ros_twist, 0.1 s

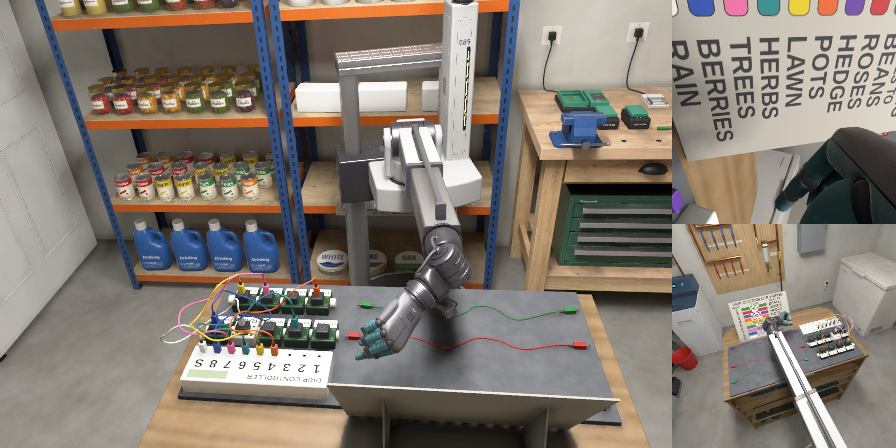R 900 -269 138, -21 -80 -57, 96 -27 3, 8, tips 15 28 122, 15 67 123, 6 36 86, -8 32 79, -18 32 70. Base. Camera 1678 -334 925, -84 4 -54, 9 99 -7

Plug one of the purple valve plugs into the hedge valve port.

twist: {linear: {x: 0.007, y: -0.056, z: -0.204}, angular: {x: 0.03, y: 0.01, z: 0.08}}
gripper: {position: 0.008}
thumb: {thumb_x: 0.000, thumb_y: 0.000, thumb_z: 0.000}
index: {index_x: 0.000, index_y: 0.000, index_z: 0.000}
middle: {middle_x: 0.000, middle_y: 0.000, middle_z: 0.000}
ring: {ring_x: 0.000, ring_y: 0.000, ring_z: 0.000}
little: {little_x: 0.000, little_y: 0.000, little_z: 0.000}
cmd_vel: {linear: {x: 0.000, y: 0.000}, angular: {z: 0.00}}
